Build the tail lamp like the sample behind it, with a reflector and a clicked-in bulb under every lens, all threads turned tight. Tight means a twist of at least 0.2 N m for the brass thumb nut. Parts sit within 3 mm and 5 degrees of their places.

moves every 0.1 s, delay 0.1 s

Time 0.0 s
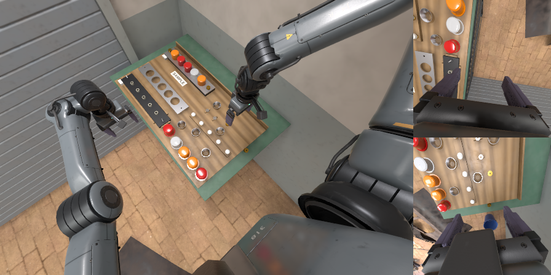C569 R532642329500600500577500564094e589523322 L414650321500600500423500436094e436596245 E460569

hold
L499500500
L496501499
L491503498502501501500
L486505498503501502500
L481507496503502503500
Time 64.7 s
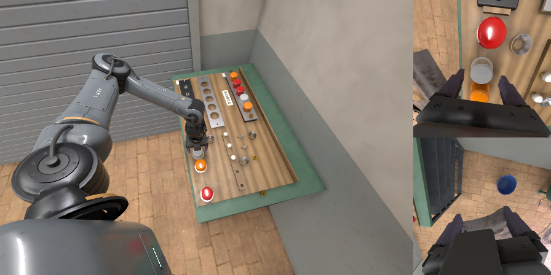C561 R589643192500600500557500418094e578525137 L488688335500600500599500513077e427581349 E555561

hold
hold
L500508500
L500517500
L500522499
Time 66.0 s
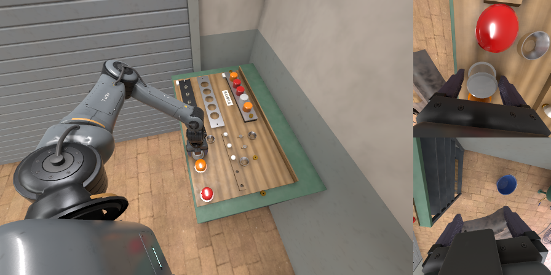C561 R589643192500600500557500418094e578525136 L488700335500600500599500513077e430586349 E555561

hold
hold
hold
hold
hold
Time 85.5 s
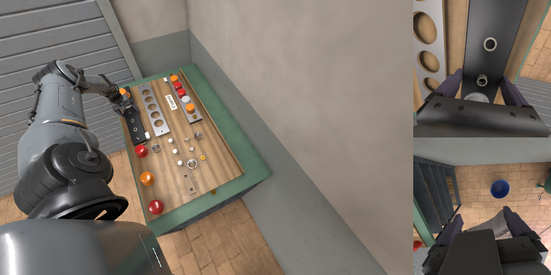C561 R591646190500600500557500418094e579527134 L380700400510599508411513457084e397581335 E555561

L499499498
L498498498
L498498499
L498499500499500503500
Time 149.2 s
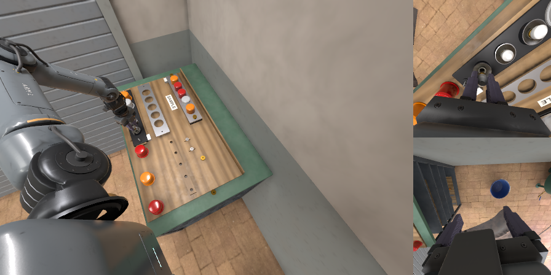C561 R591646190500600500557500418094e579528134 L396691367500600500540500591022e384559326 E555561

L500509500
L500507500
L500507500
L500509500
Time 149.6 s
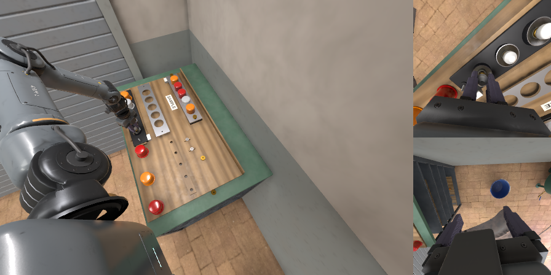C561 R591646190500600500557500418094e579528134 L396695367500600500541500591022e386562327 E555561

L500511500
L500511500
L500511500
L500511500
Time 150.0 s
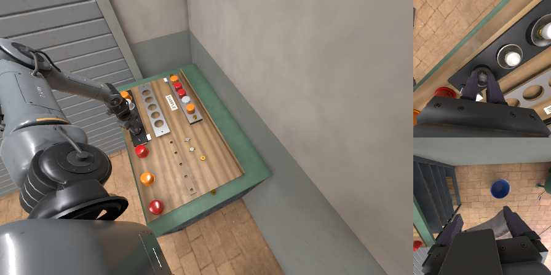C561 R590646190500600500557500418094e579528134 L396698367500600500540500591022e387564329 E555561

L500510500
L500504500
L500498500
L500496500
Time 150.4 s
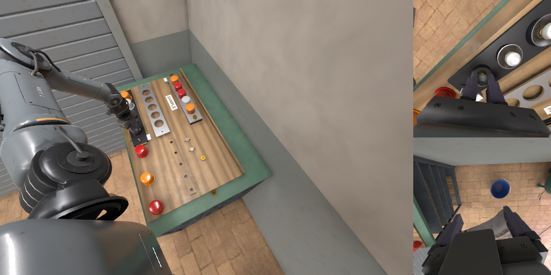C561 R591646190500600500557500418094e579528134 L396698367500600500540500591022e387564329 E555561

hold
hold
hold
hold
L499500501
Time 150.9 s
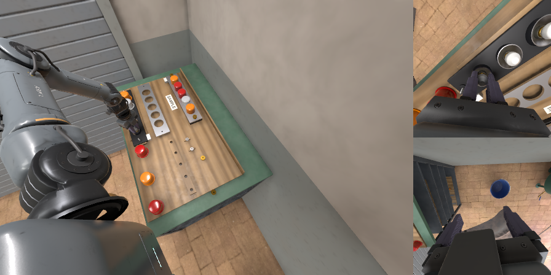C561 R591646190500600500557500418094e579527134 L396698367500600500540500591022e387563329 E555561

L500501501501500500510
L500500501
hold
hold
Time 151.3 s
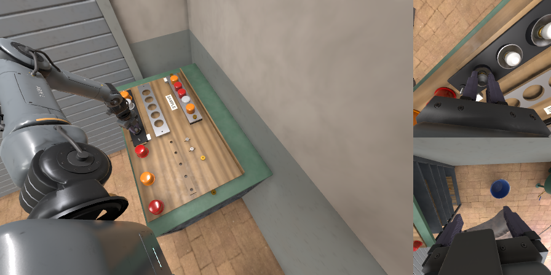C561 R591646190500600500557500418094e579527134 L396698367500600500540500591026e387564329 E555561

hold
hold
L500498499
L501486497
L503475493500500500540
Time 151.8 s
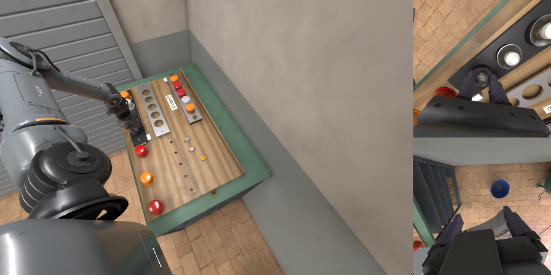C561 R591646190500600500557500418094e579528134 L396697367500600500540500591032e387563328 E555561

L508473480500500500540e486479483
L515478465499500500540e486479481
L519489456499501499540e490483485
L519498455500501500530e494489490
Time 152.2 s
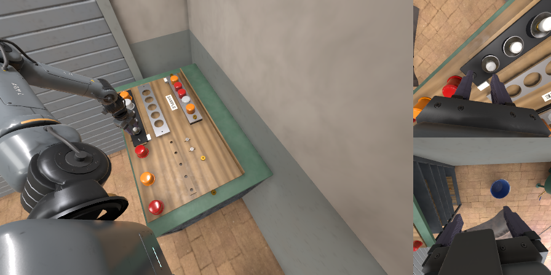C561 R590646190500600500557500418094e579528134 L400687358500600500540500591048e381554321 E555561

L517504458500500500500e497495495
L515506463e498500498
L511508473
L508510483
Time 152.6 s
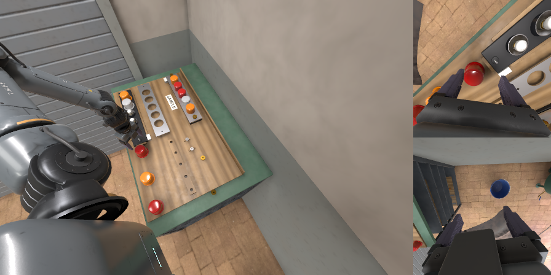C561 R590646190500600500557500418094e579527134 L408687340500600500541500591078e379551318 E555561

L504509490
L501507495
hold
hold
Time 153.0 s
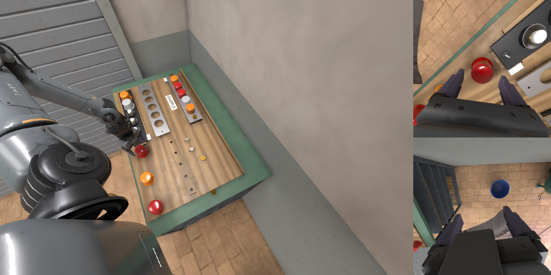C561 R591646190500600500557500418094e579527134 L410691335500600500541500591078e380553320 E555561

hold
hold
hold
L501509501
L501517501
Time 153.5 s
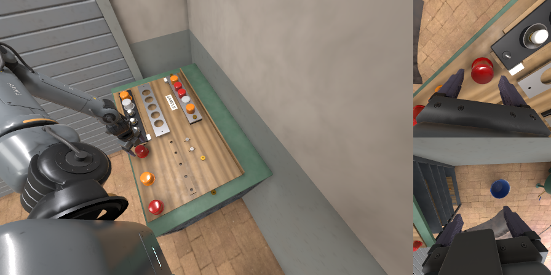C561 R590646190500600500557500418094e579527134 L410692335500600500541500591078e380553320 E555561

L501521500
L501521500
L500517500
L500511500
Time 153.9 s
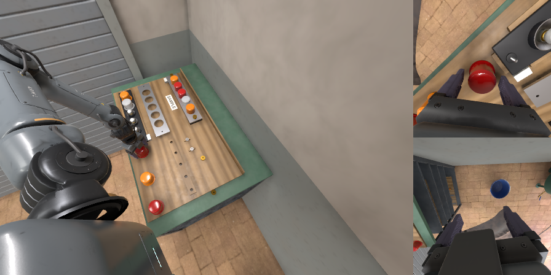C561 R591646190500600500557500418094e579527134 L410701335500600500541500591078e384560325 E555561

L500505500
hold
hold
L500500500500501500472
hold
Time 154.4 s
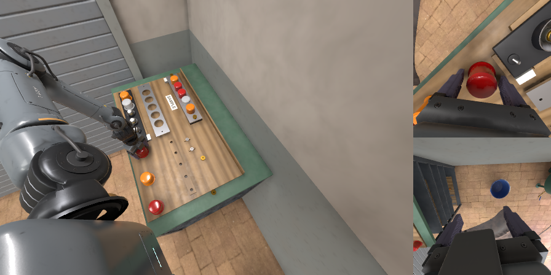C561 R591646190500600500557500418094e579527134 L410703335500600500541500591078e385562327 E555561

L500501500500500500500
hold
hold
hold
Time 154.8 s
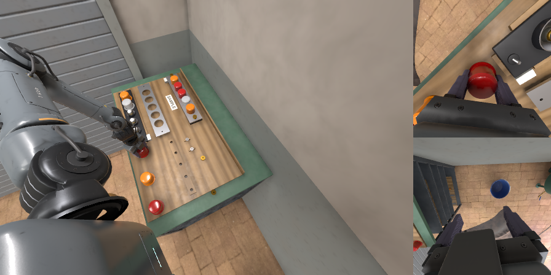C561 R591646190500600500557500418094e579527134 L410703335500600500542500591056e385562327 E555561

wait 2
L499485501
L498469504
L493461514500501500500
L489461524500503500500
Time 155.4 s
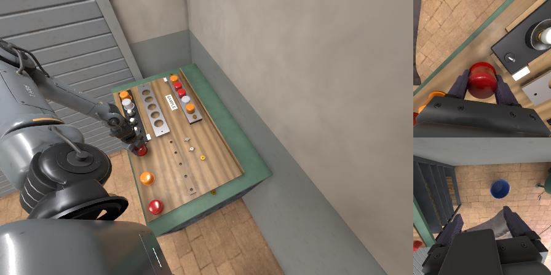C561 R590646190500600500557500418094e579527134 L410696336500600500542500591055e382557324 E555561

L485470534500507500500e492484486
L481481542500511500500
L479491546500513500500
L478497548500514500500
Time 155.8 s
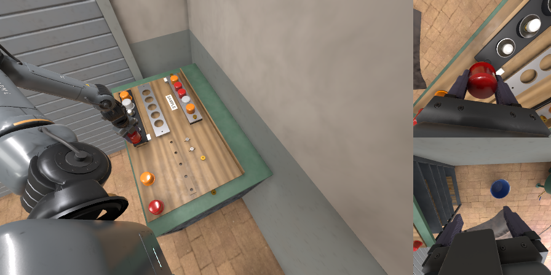C561 R591646190500600500557500418094e579527134 L403683350500600500551500586055e379549318 E555561

L479500548500514500500
L479500547500513500500
L478500548500513501500
L478500547501513501500
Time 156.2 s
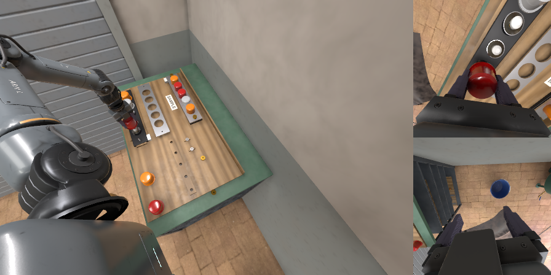C561 R591646190500600500557500418094e579527134 L394682371501600499568500573055e384554324 E555561

L480500544501512500500
L482500539501511500500
L486500530501509500500
L489500522500506501500
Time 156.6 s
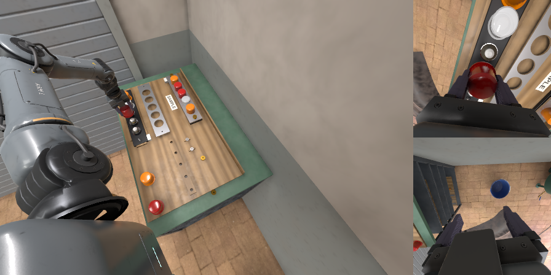C561 R590646190500600500557500418094e579527134 L385682391501600500581499559055e390564331 E555561

L493500515500504501500
L496500509
L497500505501501500500
L499500503500501500500
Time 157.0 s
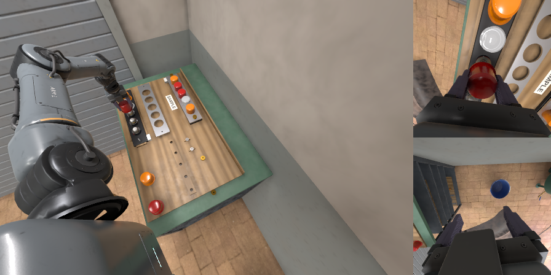C561 R591646190500600500557500418094e579527134 L381682398500600500584500554055e394570334 E555561

L499500502
hold
hold
hold
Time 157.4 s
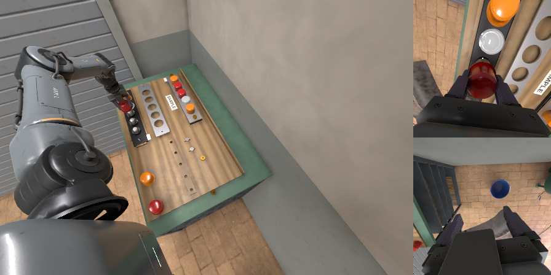C561 R591646190500600500557500418094e579527134 L381682399500600500585500553055e395571335 E555561

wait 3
L500509501503500501500
L500519501506500503500
L501523499506500503500
L501521500506500502500
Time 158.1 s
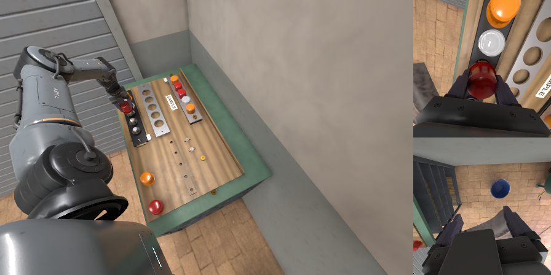C561 R590646190500600500557500418094e579527134 L381687399498600504585500553055e394572334 E555561

L501517501505500502500
L500512500
L500508500
L499505501
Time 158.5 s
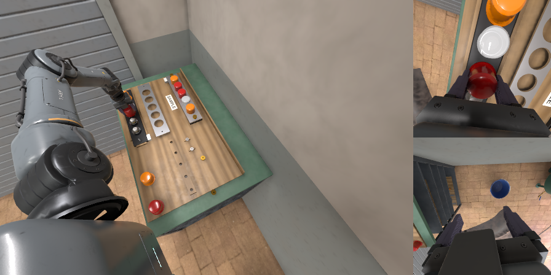C561 R591646190500600500557500418094e579527134 L381694399495599510585499553055e395574335 E555561

L500503501
L500502501
L499502502498500499500
L499503501496500498500
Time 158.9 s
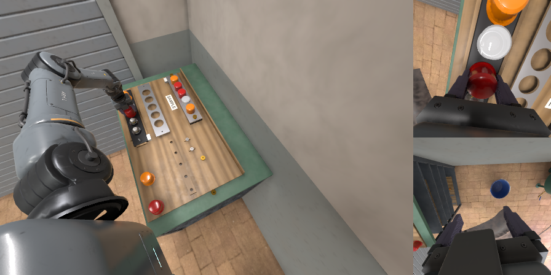C561 R591646190500600500557500418094e579527134 L381696399495599510585499553055e395576335 E555561

L500505501495500498500
L500506501495500498500
L500507500496500498500
L500506500496500498500
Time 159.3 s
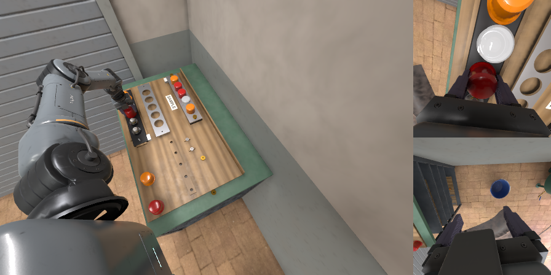C561 R591646190500600500557500418094e579527134 L381698400498600503585500553055e399583336 E555561

L500503500
hold
hold
L500501499500500500512
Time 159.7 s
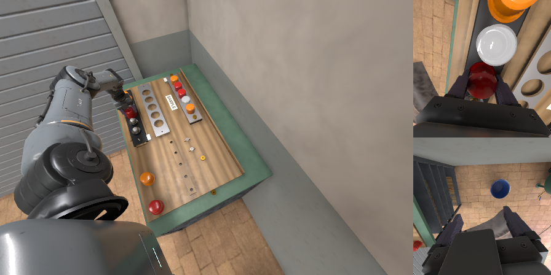C561 R590646190500600500557500418094e579527134 L381700400500600500585500553055e402587337 E555561

hold
hold
L500501500
hold
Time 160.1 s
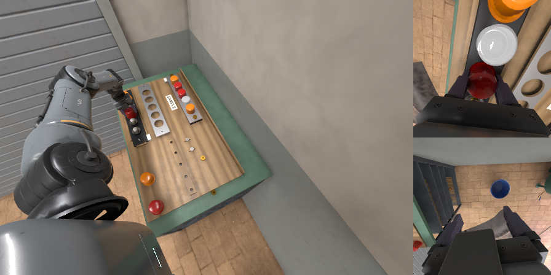C561 R591646190500600500557500418094e579527134 L381700400500600500585500553062e402587337 E555561

hold
L500497500
L500486500
L499475500
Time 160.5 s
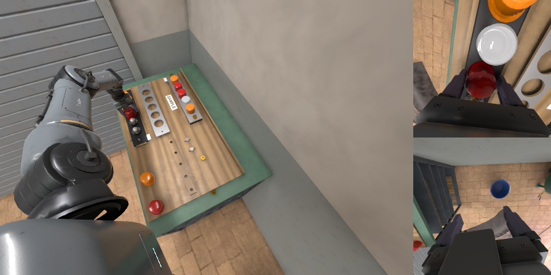C561 R591646190500600500557500418094e579527134 L381699399500600500585500553067e402587337 E555561

L499469501
L500470500
L500482499
hold
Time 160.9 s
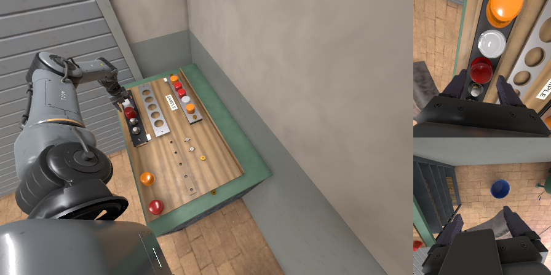C561 R591646190500600500557500418094e579527134 L380686400500600500585500553067e397576336 E555561

L501500500
L500500500
B499500500
B495499496
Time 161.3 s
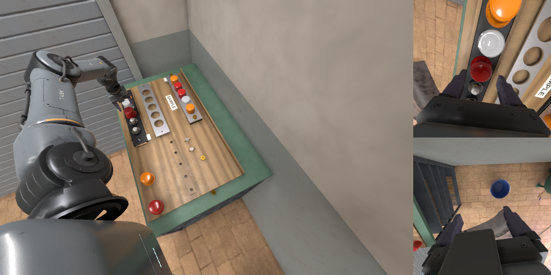C561 R590646190500600500557500418094e579527134 L381686400500600500585500553067e396575335 E555561

B487498489
B478496480
B470495472
B462494466
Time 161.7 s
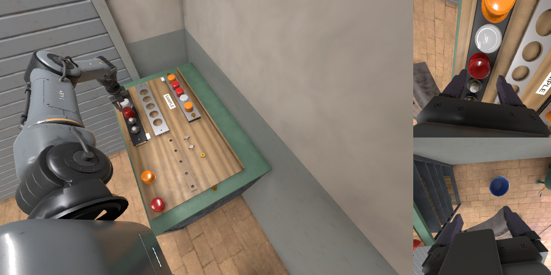C562 R588645187500600500556500417094e578527134 L381685399500600500585500552067e395574335 E555561

B454493459
B448493453
B443492449
B439491446
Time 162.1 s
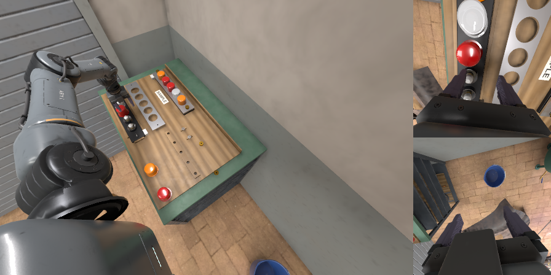C561 R586645189500600500555500417094e577527138 L380685403500600500586500551067e394574339 E555561

B435491442
B434492440
B433492440
B434491440
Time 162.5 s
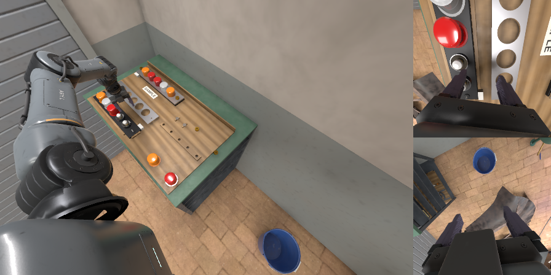C561 R585645188500600500555500416094e576526138 L381685403500600500586500551067e394574340 E555561

B436491442
B439492445
B443493449
B448493453
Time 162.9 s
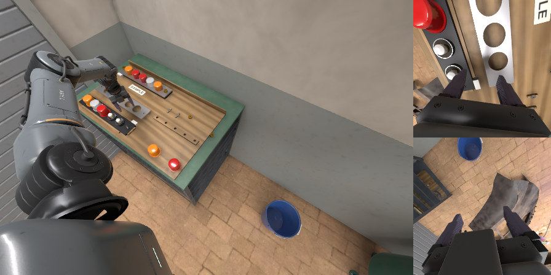C561 R588642189500600500555500416094e580524138 L384682404500600500586500551067e398572341 E555561

B455493459
B462494466
B470495473
B478496480
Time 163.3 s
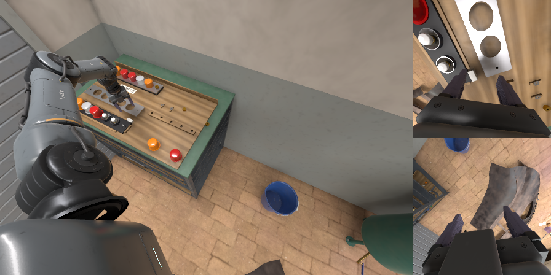C561 R588643191500600500556500417094e578525138 L380683402500600500585500552067e395573339 E555561

B487498488
hold
hold
hold
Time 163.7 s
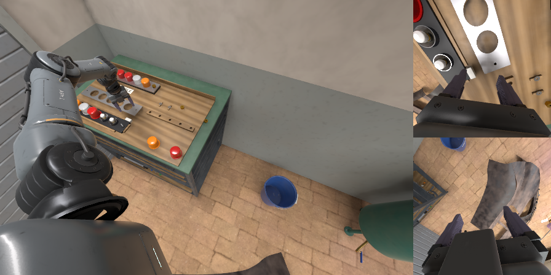C560 R591642197500600500557500418094e580524141 L380682406500600500585500553067e396571342 E555561

hold
hold
hold
L509500489500500500510
